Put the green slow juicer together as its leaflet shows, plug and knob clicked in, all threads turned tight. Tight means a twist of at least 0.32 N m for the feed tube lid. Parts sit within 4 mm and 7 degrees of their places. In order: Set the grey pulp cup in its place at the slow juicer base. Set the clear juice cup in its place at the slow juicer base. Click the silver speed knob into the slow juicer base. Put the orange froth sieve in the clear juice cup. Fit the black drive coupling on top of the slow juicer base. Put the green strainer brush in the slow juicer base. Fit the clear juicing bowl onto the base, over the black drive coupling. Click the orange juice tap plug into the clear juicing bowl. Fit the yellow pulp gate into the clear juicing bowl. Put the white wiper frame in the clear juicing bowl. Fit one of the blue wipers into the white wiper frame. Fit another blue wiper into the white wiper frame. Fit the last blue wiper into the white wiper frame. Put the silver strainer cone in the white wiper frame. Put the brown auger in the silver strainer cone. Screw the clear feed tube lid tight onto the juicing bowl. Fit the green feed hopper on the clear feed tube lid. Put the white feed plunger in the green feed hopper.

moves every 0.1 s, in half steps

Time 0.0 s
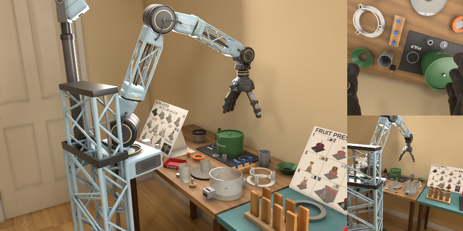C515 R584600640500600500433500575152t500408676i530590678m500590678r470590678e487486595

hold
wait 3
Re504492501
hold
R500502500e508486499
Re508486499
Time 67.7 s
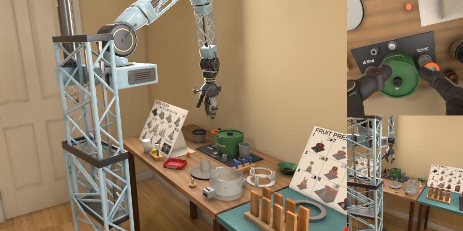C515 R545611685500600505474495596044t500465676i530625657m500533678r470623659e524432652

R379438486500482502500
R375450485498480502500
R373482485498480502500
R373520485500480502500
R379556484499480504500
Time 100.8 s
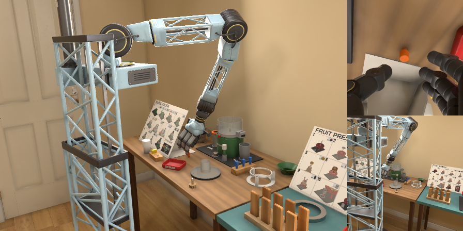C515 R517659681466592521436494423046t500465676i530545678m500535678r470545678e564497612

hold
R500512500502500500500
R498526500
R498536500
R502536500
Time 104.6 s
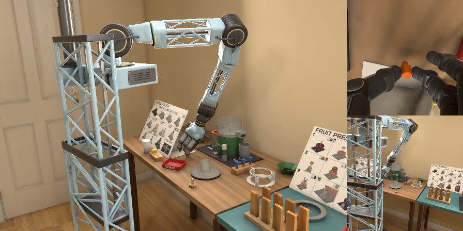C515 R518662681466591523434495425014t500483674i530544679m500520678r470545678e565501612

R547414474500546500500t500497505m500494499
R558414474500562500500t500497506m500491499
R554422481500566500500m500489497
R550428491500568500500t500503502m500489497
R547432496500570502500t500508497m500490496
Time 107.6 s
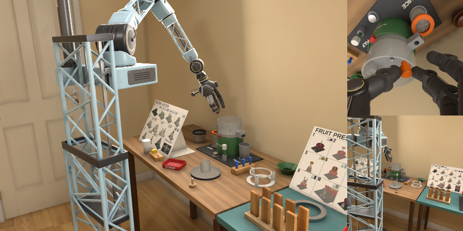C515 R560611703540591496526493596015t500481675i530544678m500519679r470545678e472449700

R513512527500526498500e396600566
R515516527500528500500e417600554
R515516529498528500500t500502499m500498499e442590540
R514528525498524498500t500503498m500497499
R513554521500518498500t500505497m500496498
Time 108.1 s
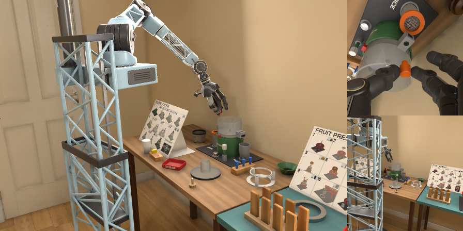C515 R564616709538591486547493588016t500480676i530544678m500519679r470545678e453472713

R508572512500512498500t500506496m500493497
R505564507t500507496m500491496
R502542502t500507497m500489496
R500518500502500500500
hold
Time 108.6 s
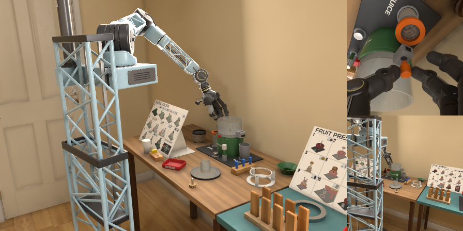C515 R564627711538591485550493586015t500481675i530544678m500519678r470545678e455484715

R500500498
hold
hold
hold
Ri500553496m500486495r500552496
Rt500518492i500573485m500468484r500572485
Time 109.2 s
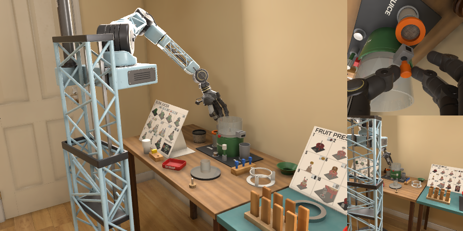C515 R564627710538591485550493586014t500481675i530552680m500519678r470552680e456484715

Rt500529485i500558488m500453471r500558488
Rt500530484i500519493m500453470r500520493
R500500500t500530484i500494503m500454471r500494503
Rr500492505
Ri500492504r500492504
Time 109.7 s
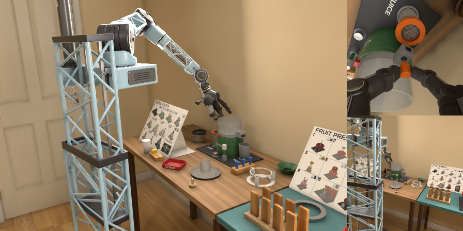C515 R564627711538591485550493586012t500482674i530602672m500517677r470602672e456484715

Ri500493503r500493503
hold
hold
hold
R500504498500500502500
R500510498
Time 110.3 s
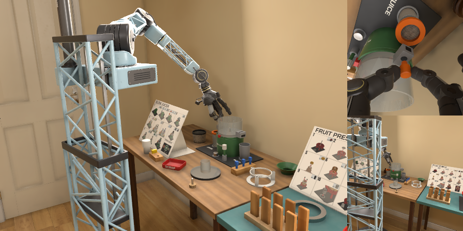C515 R564628710538591485550493586012t500482674i530596675m500517677r470595676e456484715

R500512498502500502500e510508500
R500512498e504510501
R500510498e504508501
R500510500e504508501
R500510500e504506501
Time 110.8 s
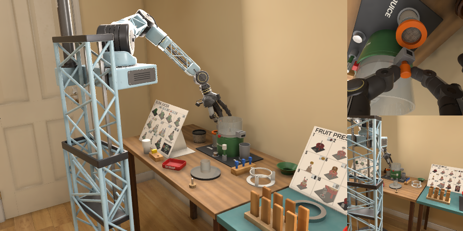C515 R565631710537592486550493586012t500482674i530596675m500517677r470595676e457486715

R500512500e504508501
R500514500e506510501
R500500500
hold
hold
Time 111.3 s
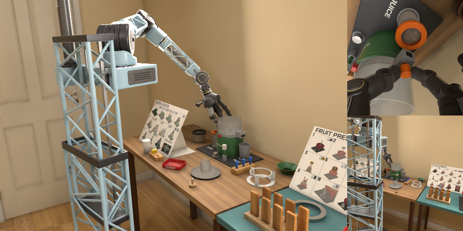C515 R565631710537592486550493586012t500482674i530596675m500517677r470595676e457486715

hold
hold
hold
R498500498500486500500
R499504496500472500500
R501510496500472500500
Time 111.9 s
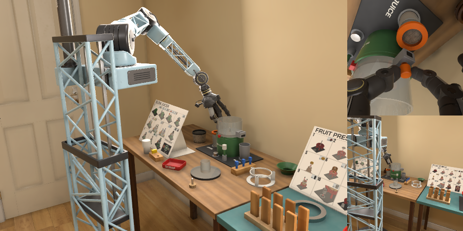C515 R564631710538592489542493590012t500482674i530596675m500517677r470595676e462481714

R501518496500480500500
R498524498500488502500
R498528500500490502500
R500528498
hold
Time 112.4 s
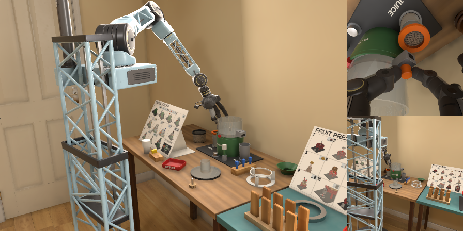C515 R564632710540592493532493595012t500483673i530596675m500518677r470595676e470476711

R502520498500504502500
R502514500502512502500
R502508500502524502500e449554521
R502504500502530500500e439564523
R500502500500522500500
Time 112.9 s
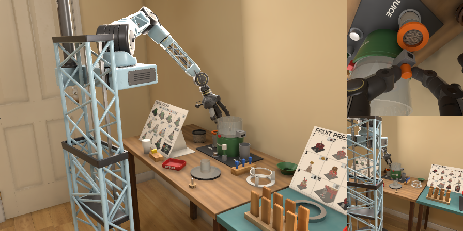C515 R565632710538592488544493589012t500483673i530596675m500518677r470595676e460484714

hold
hold
hold
hold
R500502500
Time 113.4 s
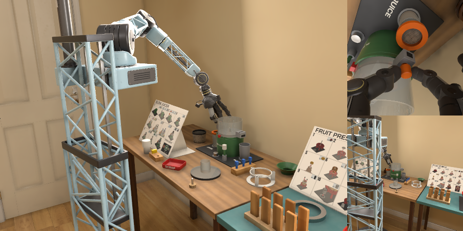C515 R565632710537592487548493588012t500483674i530596675m500518677r470595676e458486715

R500498500
R498494500
R496494499501502496500
R496498499
R496504499
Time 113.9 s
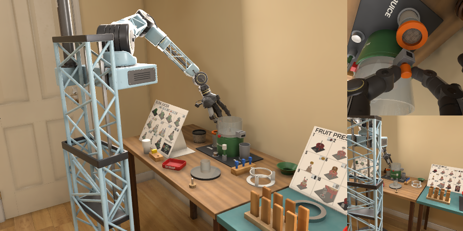C515 R564631710539591487548492587012t500483674i530596675m500518678r470595676e457486715

R498508500
R500508498
R500500500
hold
hold
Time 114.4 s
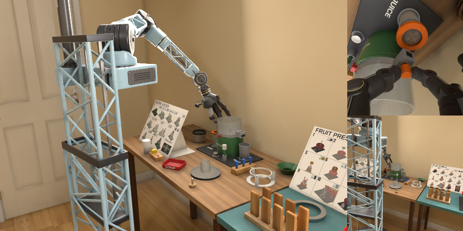C515 R564632710539591487548492587012t500483674i530596675m500518678r470595676e457486715

hold
hold
hold
R501504496500484500500
R499508496500468500500
R501518494500466500500
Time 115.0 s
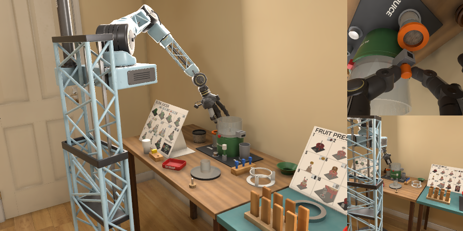C515 R564632710540591492536492593012t500483674i530596675m500518677r470595676e463480713

R501528496500474500500
R499538496498482502500
R500546498500486502500
R502546498500490502500
hold
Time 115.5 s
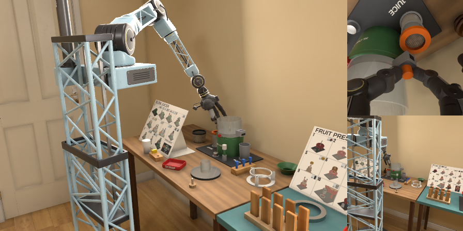C515 R563633710542590496525493596012t500485672i530596675m500520677r470595676e475472708

R507534497501504504500
R507524497501514504500
R507514497501524504500e444556526
R506504499502532502500
R504502499502526500500
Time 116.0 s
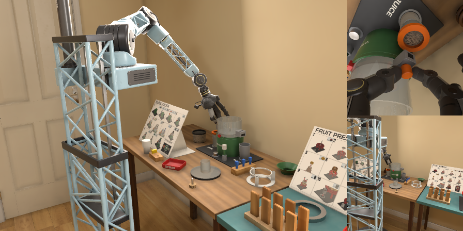C515 R564632710539591488543493590012t500484673i530596675m500519677r470595676e461482714

R502504498
hold
R500506500
hold
R498504500
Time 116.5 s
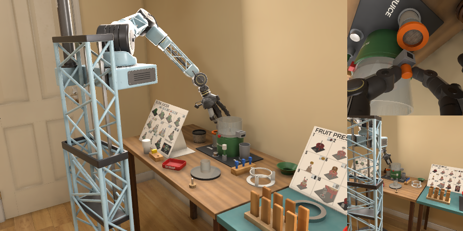C515 R564632710540591488545493589012t500484673i530596675m500519677r470595676e458485715

R500500498
R498498498502500500500
R499498496504502501500
R497500495506502499500
R498504498
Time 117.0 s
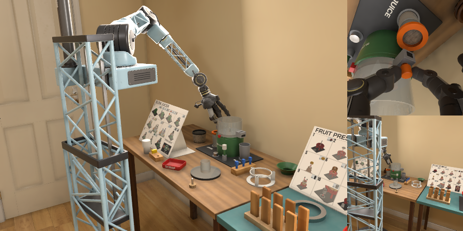C515 R564632710540591490545490589012t500483673i530596675m500518677r470595676e461481714

R498510498
R498514498
R500500500
R500498500
hold
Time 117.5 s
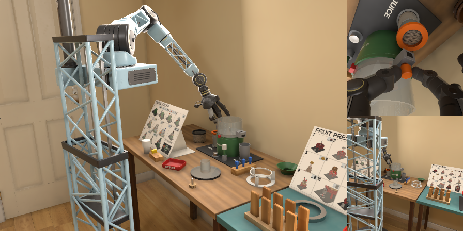C515 R564632710540591490545490589012t500483673i530596675m500518677r470595676e462480713

hold
hold
hold
R501506496500488500500
R499510496500476502500
R499522496500474502500
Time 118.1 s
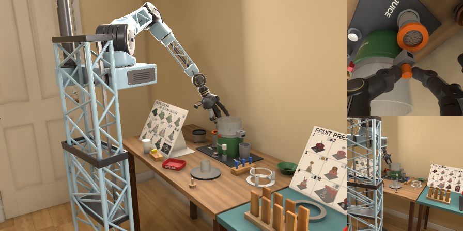C515 R564632710541591493538490592012t500484673i530596675m500519677r470595676e469475711

R499536494500478502500
R499546496500480502500
R500554498500484502500
R504554499502488502500t500525489i500499501r500499501
R505552497501494504500
